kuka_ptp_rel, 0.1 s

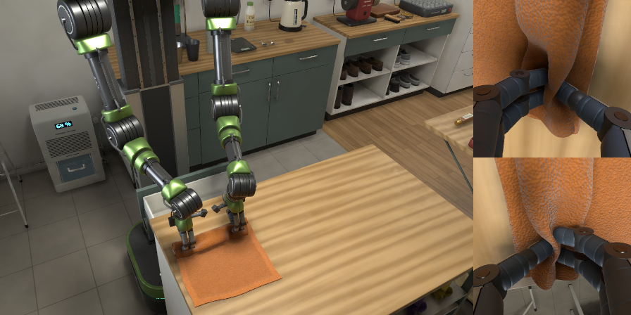R joints -16 13 69 9 -112 17, 478 -98 831, 14 0 -99, 99 -1 14, 0, tips 0 -8 142, 12 9 145, -12 9 145. L joints -17 13 68 9 -112 17, 481 91 832, 14 0 -99, -99 1 -14, 3, tips 0 9 144, 12 -11 146, -12 -11 146. Torso joints 767. Base. Camera 1314 -364 1901, -69 37 -62, 46 89 2

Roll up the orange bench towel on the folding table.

R: PTP_REL {A1 -0.05, A2 -0.23, A3 0.28, A4 0.03, A5 -0.04, A6 0.06}
R: GRIP(5.3)
R: SET_thumb({thumb_x 0.0, thumb_y -10.1, thumb_z 4.1})
R: SET_index({index_x 0.0, index_y 8.1, index_z 3.1})
R: SET_middle({middle_x 0.0, middle_y 8.1, middle_z 3.0})
L: PTP_REL {A1 -0.10, A2 -0.71, A3 1.01, A4 -0.10, A5 0.22, A6 0.09}
L: GRIP(7.4)
L: SET_thumb({thumb_x 0.0, thumb_y 7.2, thumb_z 3.0})
L: SET_index({index_x 0.0, index_y -6.0, index_z 2.0})
L: SET_middle({middle_x 0.0, middle_y -6.0, middle_z 2.0})
